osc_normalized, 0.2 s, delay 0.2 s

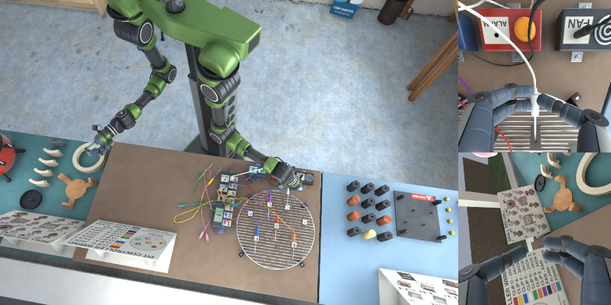R 550 -198 1112, 81 -15 -57, -58 -7 -81, 22, tips 0 -20 129, 12 20 131, -12 19 131. L 47 627 923, -2 -1 -100, -40 92 0, 4, tips 0 12 127, 12 -10 130, -12 -10 130. Base. Camera 586 666 2389, -32 -25 -91, -62 79 0

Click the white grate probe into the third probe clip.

[0.000, 0.000, 0.000, 0.000, 0.000, 0.000, 0.65, 0.000, 0.000, 0.000, 0.000, 0.000, 0.000, 0.000, 0.000, 0.000, 0.028, 0.016, 0.002, 0.000, 0.000, 0.000, 1.00, 0.000, 0.000, 0.000, 0.000, 0.000, 0.000, 0.000, 0.000, 0.000, 0.000, 0.000, 0.000]
